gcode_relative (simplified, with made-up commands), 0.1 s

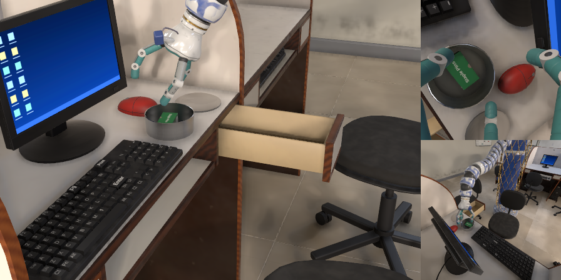R 848 -719 863, 48 -18 -86, -10 -98 15, 95, tips 0 -57 147, 48 27 148, -48 28 147. Camera 1229 398 1333, -37 -81 -46, -91 42 -1

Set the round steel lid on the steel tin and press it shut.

G91 G1 X-15.5 Y-15.9 Z0.1 A-0.9 B0.1 C-1.0 S134.7
